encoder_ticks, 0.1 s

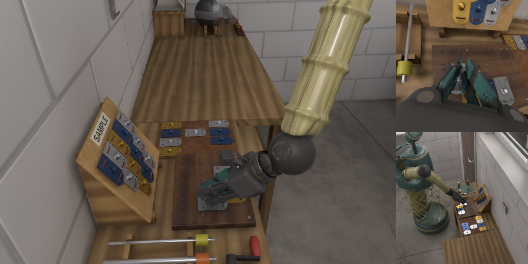R joints 128 23 21 132 12 43 136, 679 -130 56, 68 20 -71, 28 -96 0, 12. Torso joints 620. Base. Camera 405 281 571, 49 -66 -57, -81 -58 -2
3499,2313,2284,3545,2180,2541,3591,12,620,0,0,2048

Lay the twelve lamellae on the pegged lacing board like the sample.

3494,2314,2284,3543,2176,2542,3590,0,620,0,0,2048
